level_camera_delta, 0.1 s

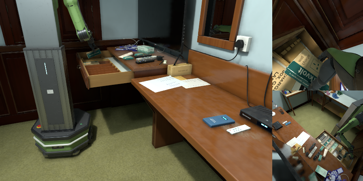R -442 411 2024, 35 93 11, -29 -1 96, 86, tips 15 -3 125, 24 99 126, 6 97 125, -11 43 56. Base. Camera 1226, 0 39 92, 100 0 0

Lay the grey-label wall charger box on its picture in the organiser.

R500498496501500500485t499519501i499494501m500487500r500500500 B454499523
